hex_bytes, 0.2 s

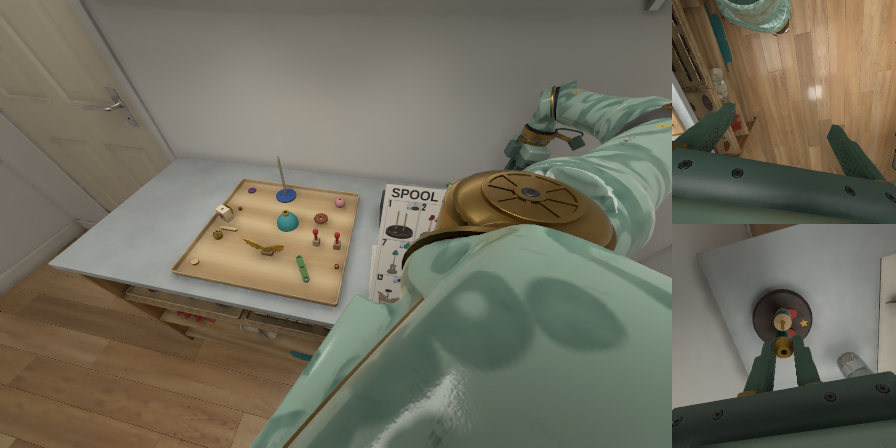R 502 402 537, 1 100 -1, -20 -1 -98, 21. L -383 224 -133, 0 100 0, -57 0 -82, 110. Base. Head -55 48. Camera 550, 0 74 67, 100 0 0

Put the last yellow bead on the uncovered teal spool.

8007FE7FC800800800DC0800800800800800800000800800800800800
